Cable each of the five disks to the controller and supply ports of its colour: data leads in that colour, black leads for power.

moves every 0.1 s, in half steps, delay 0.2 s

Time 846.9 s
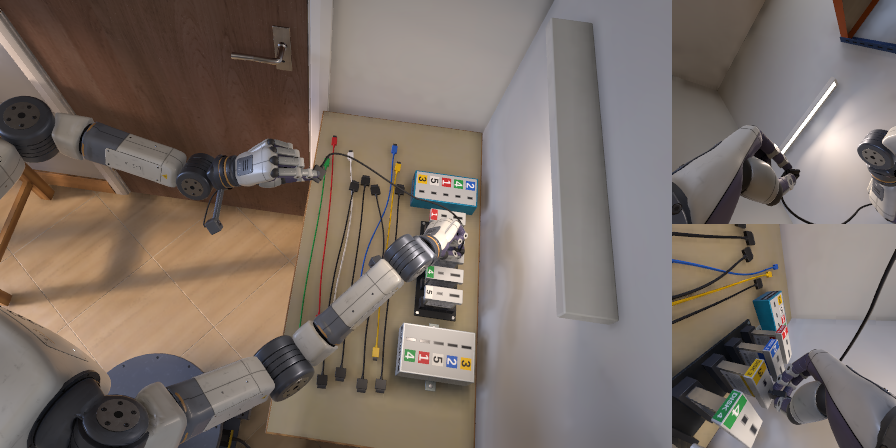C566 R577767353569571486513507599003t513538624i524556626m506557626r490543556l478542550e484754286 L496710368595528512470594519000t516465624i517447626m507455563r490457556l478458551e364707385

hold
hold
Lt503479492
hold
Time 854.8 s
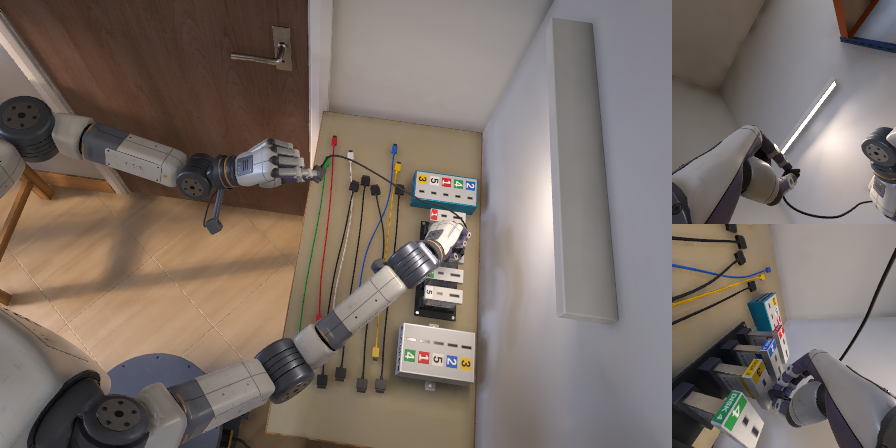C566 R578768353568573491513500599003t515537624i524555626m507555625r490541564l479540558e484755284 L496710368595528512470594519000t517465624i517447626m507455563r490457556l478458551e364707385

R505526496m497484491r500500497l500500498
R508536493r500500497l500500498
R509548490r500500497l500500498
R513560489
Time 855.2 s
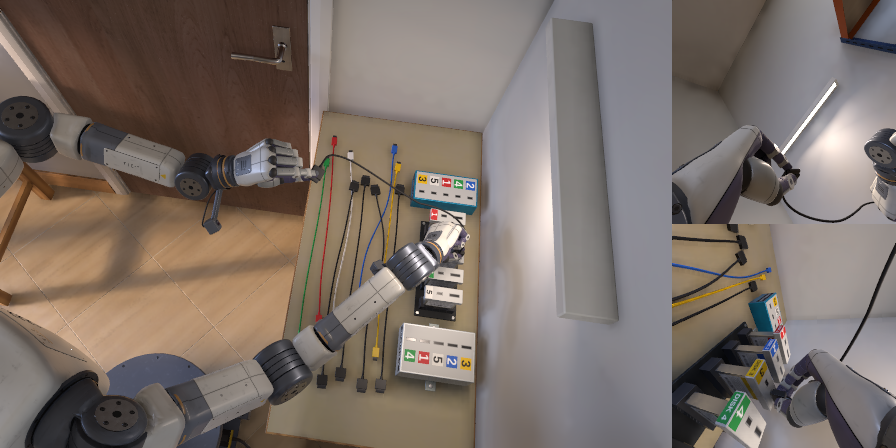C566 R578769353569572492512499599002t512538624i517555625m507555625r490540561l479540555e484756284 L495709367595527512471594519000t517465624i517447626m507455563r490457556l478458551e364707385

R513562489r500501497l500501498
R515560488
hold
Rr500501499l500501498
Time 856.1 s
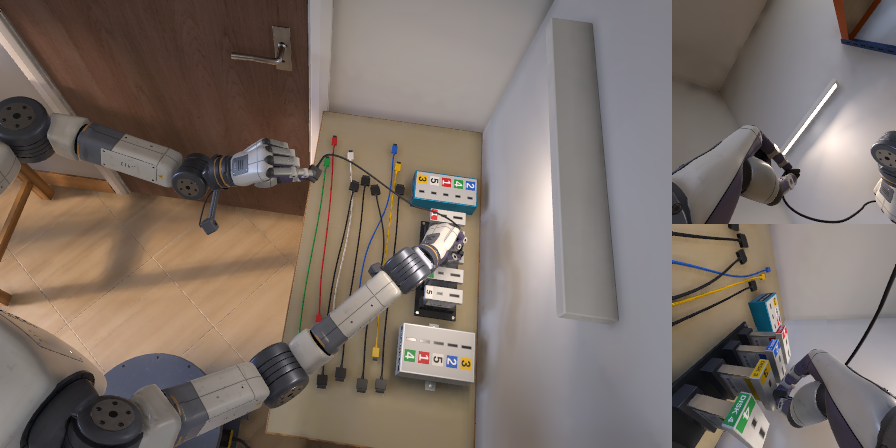C566 R577769353570571494512497599002t511538623i518555625m508556625r490542556l478542551e483757283 L494709367595527512471594519000t517465624i517447626m507455563r490457556l478458551e364707385

R508508499t507530486i501482493m497485493
R508504499r500501500
R508502499
Rm496485492
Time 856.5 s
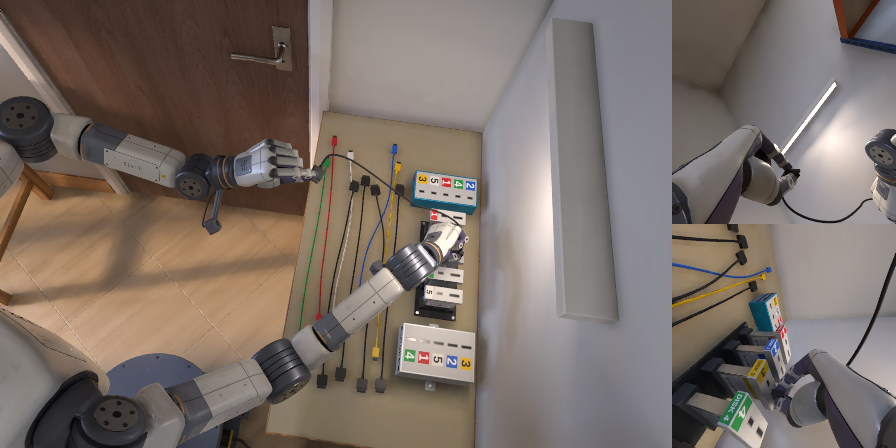C566 R578769353568573492513499599003t513537624i519555626m509556625r490543556l478542551e483756285 L495710367595528512470594519000t516465624i517447626m507455563r490457556l478458551e364707385

hold
hold
hold
R507502497
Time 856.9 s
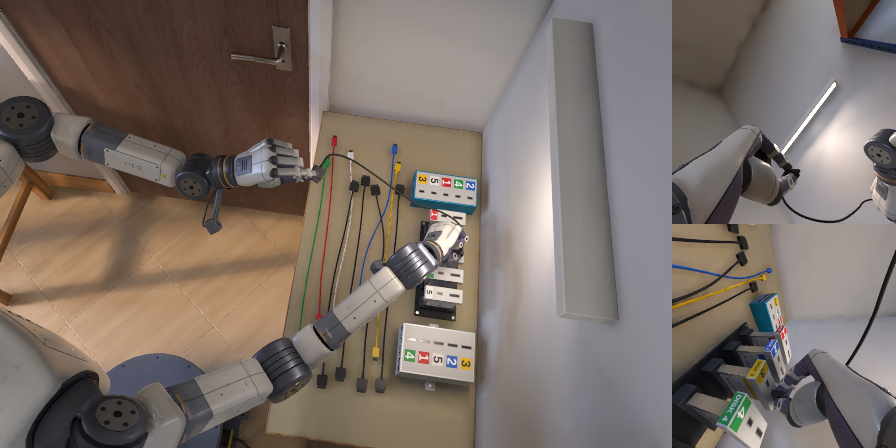C566 R578769353568573492512500599003t513537624i518555626m506555625r490543556l478542551e483755285 L495710368595528512470594519000t516465624i517447626m507455563r490457556l478458551e364707385

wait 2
R504500500t506530487i502483493 Lt503476490i504526488
R503498501t506529487m499486493 Lt503475490i504527487
R501500502t506528488
Ri498484493 Lt503475489
R498506501t502520492i498490495m499492495r500499502l500499501
Rt500505497i500502498m500502498r500499503l501499503
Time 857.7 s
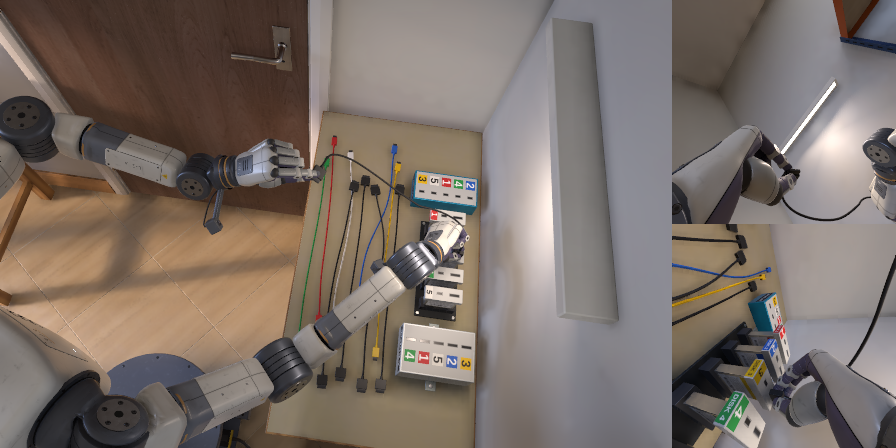C566 R578768353568573492513499599003t515536624i524554626m506555625r490543556l478542551e483755285 L496710368595528512470594519000t516465624i517447626m507455563r490457556l478458551e364707385

Rt499494500i501509500m500509500r500498508l501497506
Rt500492500i500510500m500510500r500498507l501498507
Rt500492501i500510501m500508501
Rt500496501i500510501m500503501r500499504
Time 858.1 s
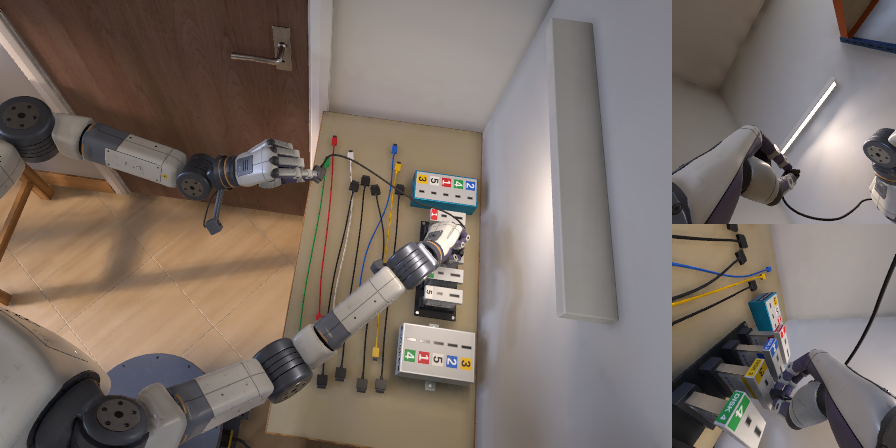C566 R578768353568573491513500599013t515532624i523559624m506562625r490541563l479539557e483755285 L496710367595528512470594519000t516465624i517447626m507455563r490457556l478458551e364707385

Rt500499500i501508501r500500503
R500500500i500501500m500499500r500500502
R487494499i500497500r500501500
R469490497i500496500r500500499
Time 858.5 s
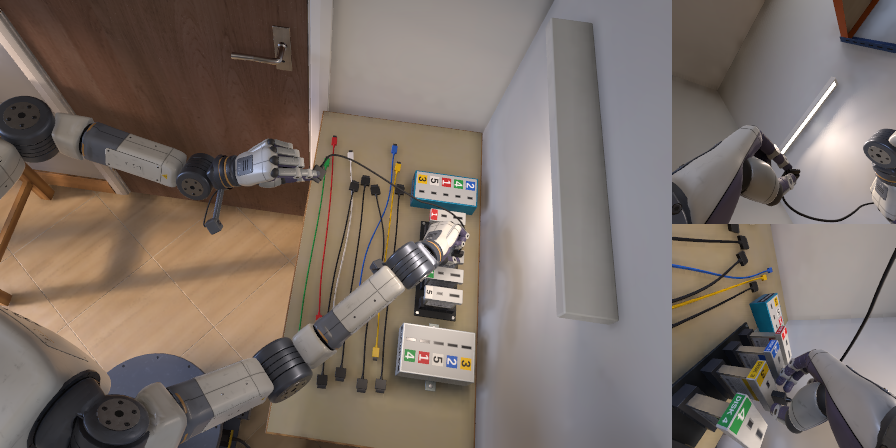C566 R578769353568573491513500599023t515529624i524569625m506565626r490540567l479539559e483755285 L496710368595528512470594519000t516465624i517447626m507455563r490457556l478458551e364707385

R450484494
R437478488 L500500500502500499500
R422472477 L499504503506500500500
R414470467 L498508505514496499500
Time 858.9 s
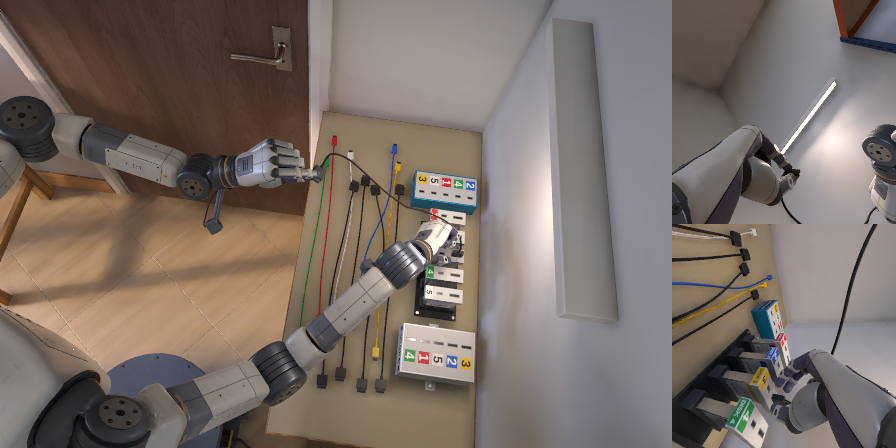C566 R569766352568573492513500599021t515529624i524565625m506565625r490540566l479539559e479761283 L496710368595528512470594519000t516465624i517447626m507455563r490457556l478458551e364707385

R413464459501498502500 L496514512527492498500
R416458460501496502500t500495500i500505500m500505500e469530480 L495518515540490497500e498490501
R420446477501492502500e479516495 L495522519552488497500e501486502
R427436500501488502500e492500514 L497520520559486496500
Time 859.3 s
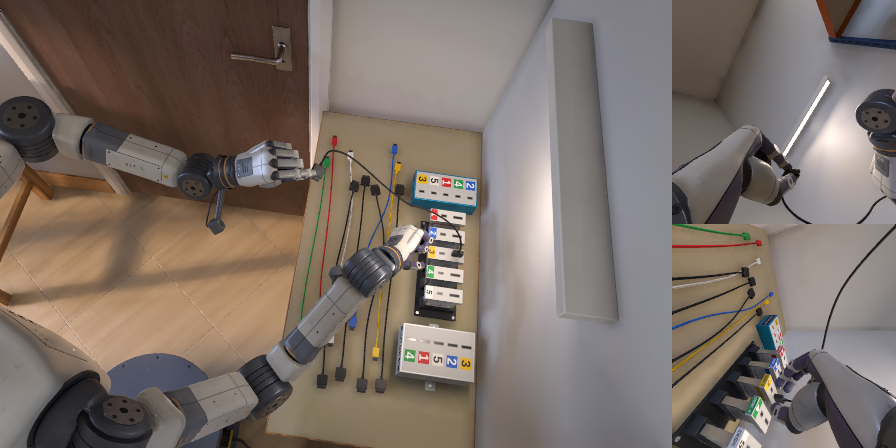C566 R551759345568573493511499599023t515528624i524566625m506566625r490540566l479539559e472768277 L495712370595523521471589534000t516465624i517447626m507455563r490457556l478458551e363707386

R435428525503482503500t500499500i500501500m500501500 L499520520561484496500
R442424540503480503500 L501520514561484496500
R450422547503478503500 L502518512561484496500
R454424548505478502500 L504514511561482496500
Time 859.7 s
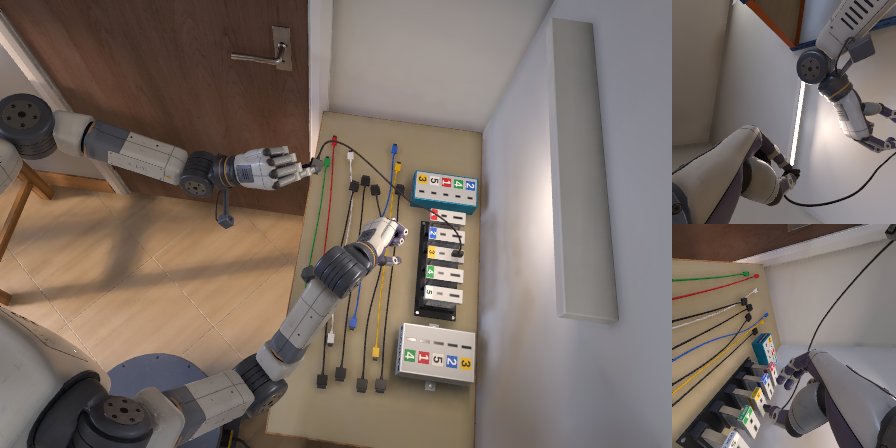C566 R538745349567574502500497600030t515524624i524569625m506570625r490540566l479539559e472767282 L495715374592508537468569565000t516465624i517447626m507455563r490457556l478458551e364705385

R454424546508474503500 L506512510562482495500e515494494
R454424537510470505500 L507510508562484495500e517494493
R454424526513466506500 L511506506562484495500e516490492
R459428516517464506500e506470532 L512506504560484494500e520498490
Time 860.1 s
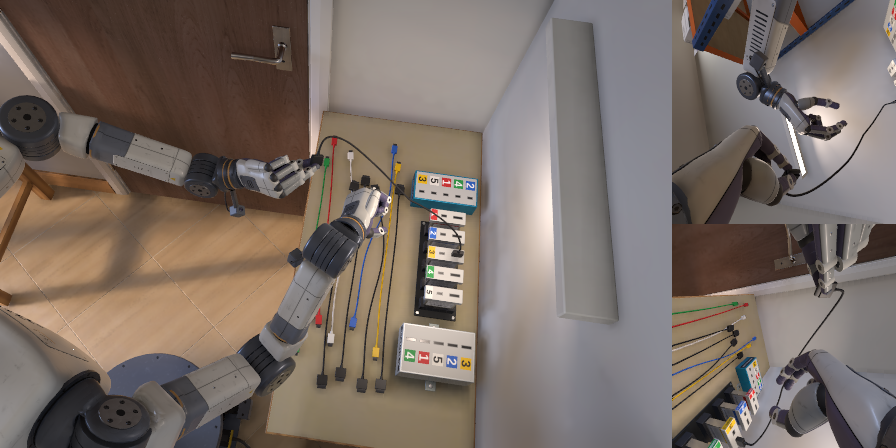C566 R528730358564575517482492598030t515524624i524569625m506570625r490540566l479539559e475759291 L496717377587485547461538584000t516465624i517447626m507455563r490457556l478458551e367704384

R462434506519462505500e506476528 L513504501560484494500e520500490
R465440499522460507500e509480522 L513504501560484494500e520502490
R469440491522460507500e508478516 L516498502560482494500e520498490
R471446486523460508500e509482512 L517498500560482494500e521498488
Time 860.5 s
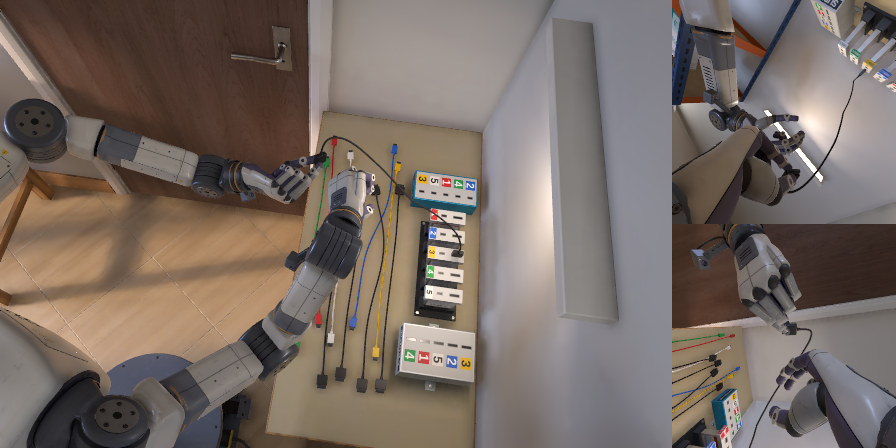C566 R520716361554573543458479588030t515524624i524569625m506570625r490540566l479539559e477754296 L498717377581461545453503588000t516465624i517447626m507455563r490457556l478458551e370704382

R474450482524460508500e521486494 L518496497560484494500
R476456482524458508500e533490474 L518494497562484493500
R478460487524460508500e532490472 L522492496562484493500
R479466495523460508500 L524490495557484493500e518508486
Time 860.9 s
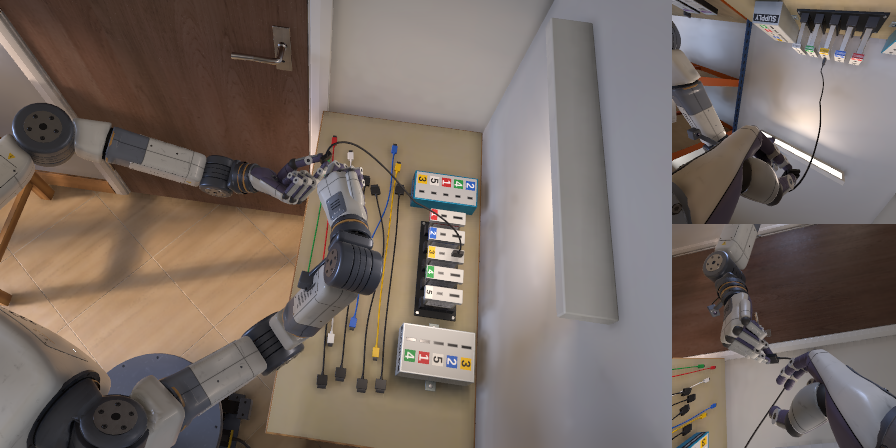C566 R513705359535566567437464568030t515524624i524569625m506570625r490540566l479539559e481751295 L501716377574440532442470576000t516465624i517447626m507455563r490457556l478458551e375704380

R482476509520464507500 L521490494551486493500e515526490
R485488521517470506500 L516490496543488494500e504532494
R490504530512482504500 L512492498533490496500e500528496
R496510529 L510492498525494497500e500520496
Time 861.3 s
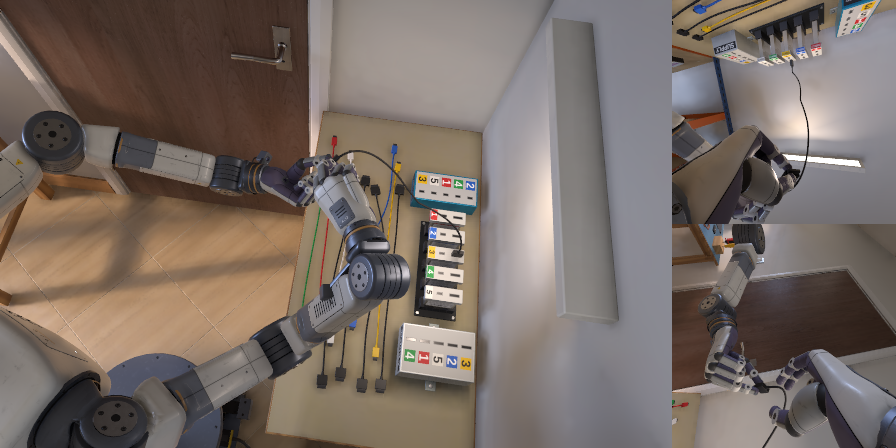C566 R509700361513556582425452545030t515524624i524569625m506570625r490540566l479539559e482749296 L505713375568428515434449555000t516465624i517447626m507455563r490457556l478458551e378707377

R500510517503498501500
R500504506
L499500498500500500500
hold
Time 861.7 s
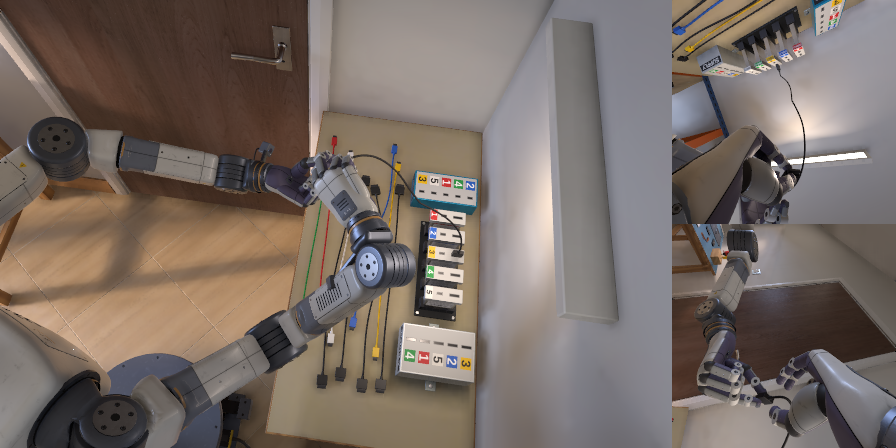C566 R508701365510554584424450541030t515524624i524569625m506570625r490540566l479539559e481749297 L507712374566426509432445547000t516465624i517447626m507455563r490457556l478458551e378710377

hold
hold
R498506507499500496500
R496512519498500494500
R496518527
